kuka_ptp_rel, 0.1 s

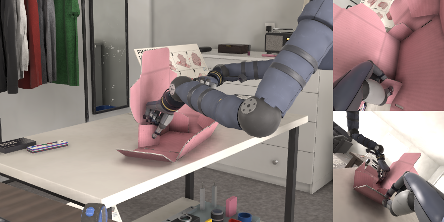R joints 34 37 -35 66 126 -74 -94, 536 -170 89, 6 64 -76, 6 76 64, 0, tips 15 39 124, 17 50 125, 6 44 67, -10 41 59, -21 39 54. L joints 24 32 -39 97 36 -44 -22, 580 132 39, 40 6 -91, -57 80 -20, 0, tips 15 -44 121, 16 -55 124, 6 -46 62, -10 -43 56, -22 -42 51. Torso joints 718. Base. Camera -44 1423 413, 40 -89 -21, -91 -41 0

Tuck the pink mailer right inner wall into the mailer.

R: PTP_REL {A1 0.21, A2 0.08, A3 -0.24, A4 0.31, A5 -0.38, A6 0.34, A7 0.45}
